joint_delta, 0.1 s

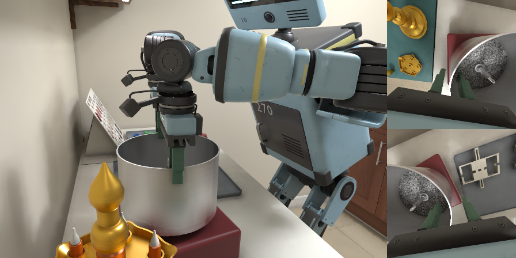R joints 125 -4 -91 62 101 -93 76, 535 68 1045, 1 0 -100, -18 -98 -1, 49. L joints 126 44 -96 82 -82 93 -152, 573 299 1032, 1 -1 -100, -17 -98 1, 30. Torso joints 431. Base. Camera 731 752 1261, -38 -88 -28, -92 39 2

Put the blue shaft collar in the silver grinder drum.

R528561506561526483501500 L520479510491514525514500
